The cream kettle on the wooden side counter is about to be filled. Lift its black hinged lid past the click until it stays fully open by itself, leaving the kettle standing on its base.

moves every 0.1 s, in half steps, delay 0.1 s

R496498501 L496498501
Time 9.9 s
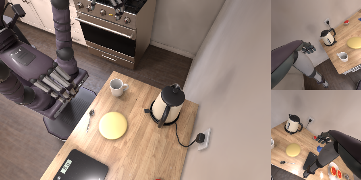C559 R442599313500600500591500458114t515476637i521609641m504609641r487610636l472611618e367619339 L470601411500600500409500542114t515524637i521391641m504391640r487390636l472389618e401616461

Rm500498500
Ri498500500m500476498r500488501l500497502
Ri496500500m501443479r501451491l498472508
Ri495500500m502434452r502429464l501433494
Ri496500500m502455446r504441438l505425460
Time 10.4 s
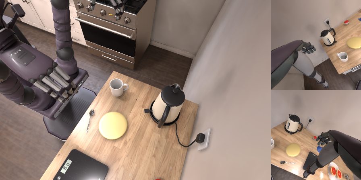C559 R442598313500600500591500458104t515476637i519609641m504580636r488591636l471603622e367619339 L470601411500600500409500542114t515524637i521391641m504391640r487390636l472389618e401616461

R498498501m502483463r502472451l507455439
Rl504488456
Rm500499495r501499492l502502481 L498498501
Rt500501500i500499500r500500494l501501494
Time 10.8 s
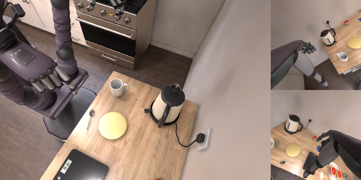C559 R442598313500600500591500458082t515475637i515609641m507535582r491532576l477530569e368619339 L470601411500600500409500542114t515524637i521391641m504391640r487390636l472389618e401616461

R506504505494496499500t500511502i500488500m500500499r500501495
R525512514488488497500t500513502i500488500
R550524528479478495500t500515502i500488500
R574536540474472495500i500488500
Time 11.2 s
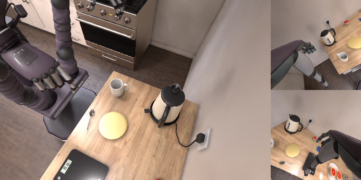C559 R443599314500600497592499460069t515483639i515599641m507535580r491532570l478531563e366618339 L470601411500600500409500542114t515524637i521391641m504391640r487390636l472389618e401616461

R592544551468468494500i500488500
R600546555465468493500i500488500
R601546560465466493500t500504498i500488500
R601546560467466492500t500509499i500495500
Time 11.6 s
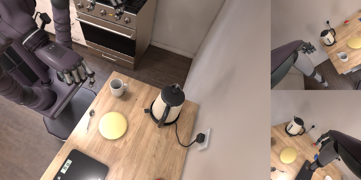C559 R458606320505598481597491477052t515493640i515585641m507535580r491532570l478531563e363618338 L470601411500600500409500542114t515524637i521391641m504391640r487390636l472389618e401616461

R601544562467466492500t500511500i500495500
R600544561467466492500t500508500i500499500
R599544564467466492500t500506500i500488498m500500498r500500499l500501499
R598546562467466492500t500501500i500499500m499500500r500499500l499500500
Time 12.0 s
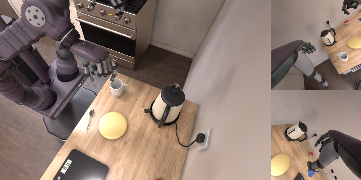C559 R475613329514592464599485499037t515504640i515577641m507535580r491532570l478531563e366618340 L470601411500600500409500542114t515524637i521391641m504391640r487390636l472389618e401616461

R598546562467468492500t500501500m500500501
R598546559467466492500i500503501m500500501r500500501l500500501
R599548556467466492500t500502500i500502500
R599550554467466492500
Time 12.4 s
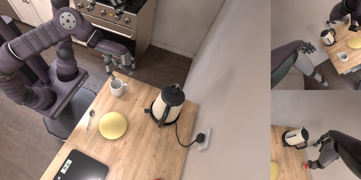C559 R493621339525583451596483521034t515506640i515576641m506535580r491532570l477532563e373620343 L470601411500600500409500542114t515524637i521391641m504391640r487390636l472389618e401616461

R600550551467466492500
R600552548467466492500
R601554540467466492500
R602556534467468492500
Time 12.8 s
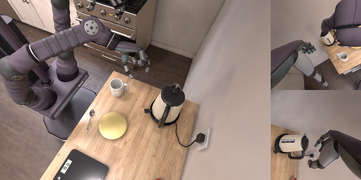C559 R511629348539572442589486542033t515507640i515577641m506535580r491532571l478532563e382624346 L470601411500600500409500542114t515524637i521391641m504391640r487390636l472389618e401616461

R602560524467468492500
R601562515467466492500
R593562501464466492500
R578556487464466492500
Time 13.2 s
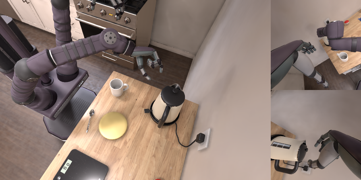C559 R529638353553558438579493560033t515507640i515577641m506535580r491532571l478532563e393630349 L470601411500600500409500542114t515524637i521391641m504391640r487390636l472389618e401616461

R559548479468468494500
R541536477474472495500
R524522482482480496500
R512512489
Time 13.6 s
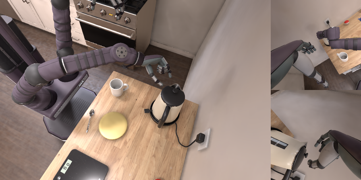C559 R542646351566544439567503574033t515507640i515577641m506535580r491532571l478532563e399636346 L470601411500600500409500542114t515524637i521391641m504391640r487390636l472389618e401616461

hold
hold
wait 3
R494496499
R493494498
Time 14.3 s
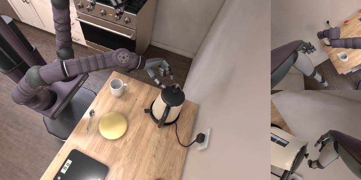C559 R544648350569541441563505577033t515507640i515577641m506535580r491532571l478532563e400637345 L470601411500600500409500542114t515524637i521391641m504391640r487390636l472389618e401616461

hold
hold
hold
hold
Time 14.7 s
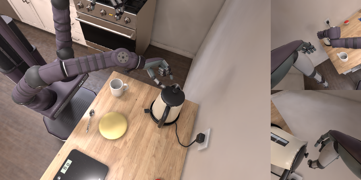C559 R543647349569541440563505577033t515507640i515577641m506535580r491532571l478532563e399636344 L470601411500600500409500542114t515524637i521391641m504391640r487390636l472389618e401616461

R504504492t500502500i500498500r500500499
R511512484t500507500i500493499m500500498r500500497l500500498
R524522472t500504500i500495500m501500500r501500500l500500499
R532526466499498498500t500508500i500491500m500500501r500500501
R534528465t500507500i500496501m500500501l500500501
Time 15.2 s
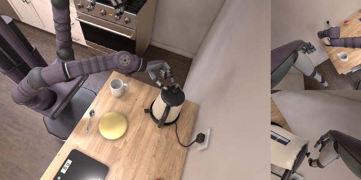C559 R546650347569541440563505577026t515512640i515571640m507535579r492532569l478532562e401638344 L470601411500600500409500542114t515524637i521391641m504391640r487390636l472389618e401616461

R529526466i500491500
R523520473t500507500i500488500
R516514481t500510500i500488500
R509508488t500510500i500495500
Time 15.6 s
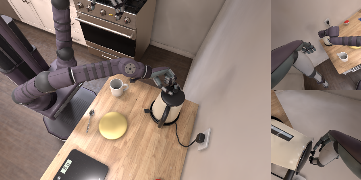C559 R551654342570540441563506578011t515521640i515559641m507535580r491532570l478532563e406643343 L470601411500600500409500542114t515524637i521391641m504391640r487390636l472389618e401616461

Rt500500499i501498498r500500499
R499498498t500501498i501495497m500500497r500500497l500500497
Rm500500496r500500496
Rt500504499i500494498m500500496r500500496l500500497
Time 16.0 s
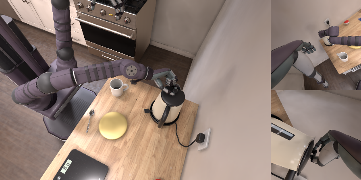C559 R553655341570540441563506578004t516526639i516555639m507535578r491532568l478532561e408645343 L470601411500600500409500542114t515524637i521391641m504391640r487390636l472389618e401616461

Ri500495499m500500496r500501496l500501497
Rt500504500m500500496r500501496l500501497
Rt500504500m500500496r500501497l500501497
Rt500505499i500495498m500500496r500501497l500501497
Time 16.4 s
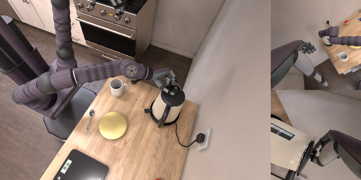C559 R553655341570540441563506578003t515526639i516554640m507535573r491533563l478533557e408645343 L470601411500600500409500542114t515524637i521391641m504391640r487390636l472389618e401616461

Ri500494498m500500496r500501497l500501497
R496494498506500498500t500505499m500501497r500501497
R495488496514500492500m500501498r500501498l499501498
R494478492525500487500m500502498r500502499
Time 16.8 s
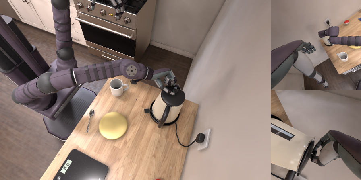C559 R553655341570541441563504578003t515527639i515553640m507536568r491535559l478534554e408645343 L470601411500600500409500542114t515524637i521391641m504391640r487390636l472389618e401616461

R492472489533500483500
R489470486540500480500
R489470481543500481500
R487470480545500480500
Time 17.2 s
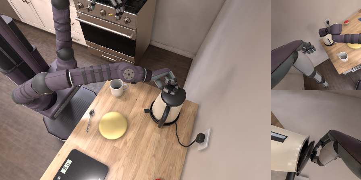C559 R552651340573544448563487577003t515527639i515553639m507537567r491536559l477535553e404642340 L470601411500600500409500542114t515524637i521391641m504391640r487390636l472389618e401616461

R487472480545500480500
R486474478545500480500t500507499i501493498
R485474476543500478500r500500499
R484474472543500478500t501508498i501491497m500500499l500501499
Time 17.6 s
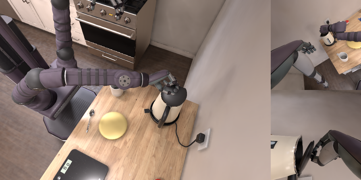C559 R551647337579548462559458569003t515527639i515553640m507537567r491536559l477535553e400637342 L470601411500600500409500542114t515524637i521391641m504391640r487390636l472389618e401616461

R483476470543500478500t501508498
R485478469543500478500i502490497
R482480469542500479500
R482484469542502479500
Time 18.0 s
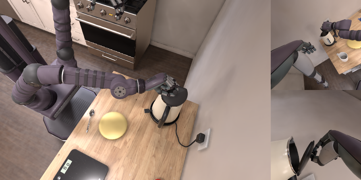C559 R549643333585546474552435555002t515528639i515552640m507537566r491536558l477536552e398634346 L470601411500600500409500542114t515524637i521391641m504391640r487390636l472389618e401616461

R482488469543502481500
R483490467545502480500
R483492467545500480500
R482494466543500478500
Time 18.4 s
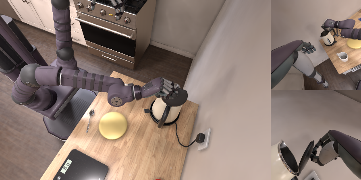C559 R547641328590541485544417536002t515528639i516552640m507537566r491536558l477536552e396633345 L470601411500600500409500542114t515524637i521391641m504391640r487390636l472389618e401616461

R481498467542500479500e499502488
R483500470539500481500t500507499i501492497
R487500475534500485500i500493497
R490500483524500489500t499506499
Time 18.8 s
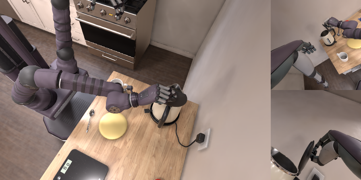C559 R545640323594533494533407514002t516528639i516552640m507537566r491536558l477536552e396633342 L470601411500600500409500542114t515524637i521391641m504391640r487390636l472389618e401616461

R493500490t499505499i500494498m500500501l500500501
Rt500504499i501495498m500499502r500499501l500499501
Rt501503499i501497498m500499504r500499503l501499503
Rt500502500i500497499m500499505r500498504l501498503
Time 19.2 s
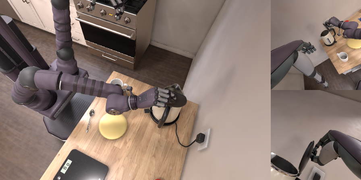C559 R544640322595530497530405506002t515527640i515553641m507537567r491536558l477535553e396634341 L470601411500600500409500542114t515524637i521391641m504391640r487390636l472389618e401616461

Ri500496499m500499505r500498504l500498503
R497498500t500503500m500500502r500499502l500499502
R496498501t500501499i500498499m500500499r500501499l500501499
R494498502t500499500i500501500m500500497r500502497
Rt500497500i500503500m500500498r500501498l500501498
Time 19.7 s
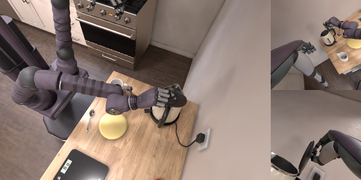C559 R544640322595530496530405506002t515527640i515553641m507536571r491534562l478534556e396634341 L470601411500600500409500542114t515524637i521391641m504391640r487390636l472389618e401616461

R493496500t500494500i500505500
R491494502t500482499i500519499m500500503r500498504l500499503
R488494501t500477499i501529498m500499507r500498506l500498505
R484492502t500484500i500522499m499500508r500499507l500498506
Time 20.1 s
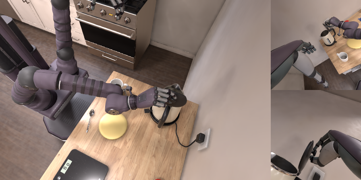C559 R543640322595530496530405506014t515520640i515561641m507536570r491535561l478534555e395633341 L470601411500600500409500542114t515524637i521391641m504391640r487390636l472389618e401616461

R474490499t500494500i500508500m499500507r500499506l500498505
R458484496i500498501l500499503
R438480496i500497501
R419474498m500500501l500500501
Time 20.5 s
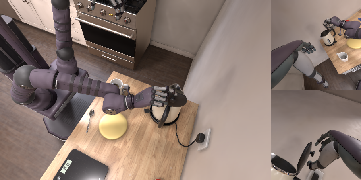C559 R541639322595530496530405506039t515504639i515582640m506535578r491533569l478532561e392631341 L470601411500600500409500542114t515524637i521391641m504391640r487390636l472389618e401616461

R404470498
R398466500
R402468502
R420474502
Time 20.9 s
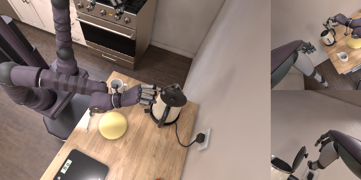C559 R525635322595530496530405506038t515505639i515580641m506535580r491532570l478531563e378623338 L470601411500600500409500542114t515524637i521391641m504391640r487390636l472389618e401616461

R441482501
R467488499
R484494499
hold
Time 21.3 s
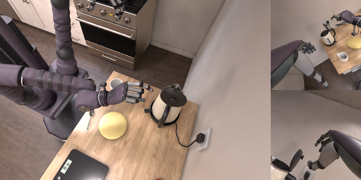C559 R514631321595530496530405506038t515505639i515580641m506535580r491532570l478531563e366619336 L470601411500600500409500542114t515524637i521391641m504391640r487390636l472389618e401616461

hold
hold
hold
hold
